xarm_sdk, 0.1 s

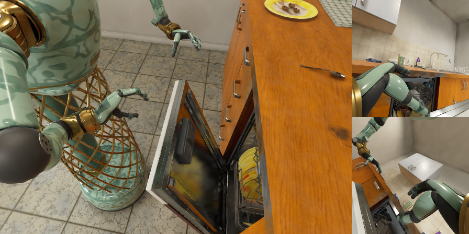R 279 -102 896, 70 45 -55, 35 46 82, 48, tips 13 9 105, 18 70 105, 4 70 105. L 358 223 875, 18 -91 -37, -89 0 -46, 81, tips 13 10 103, 18 -89 104, 3 -89 105. Camera 433 -452 1303, -9 63 -77, 98 18 3
right.set_servo_cartesian([279.0, -102.2, 896.3, 123.9, 9.3, 129.0])
right.set_gripper_position(510)
right.move_thumb(12.8, 8.8, 104.6)
right.move_index(17.7, 69.5, 105.3)
right.move_middle(3.5, 69.9, 105.1)
left.set_servo_cartesian([357.6, 223.1, 875.3, -128.6, -54.2, -135.6])
left.set_gripper_position(850)
left.move_thumb(12.7, 10.3, 103.3)
left.move_index(17.8, -89.0, 104.3)
left.move_middle(3.4, -89.5, 105.3)

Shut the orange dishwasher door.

right.set_servo_cartesian([279.0, -102.1, 894.8, 124.0, 9.4, 129.0])
right.move_thumb(12.8, 8.7, 104.6)
right.move_index(17.7, 69.6, 105.6)
right.move_middle(3.5, 69.7, 104.8)
left.set_servo_cartesian([357.6, 223.2, 874.1, -128.6, -54.2, -135.7])
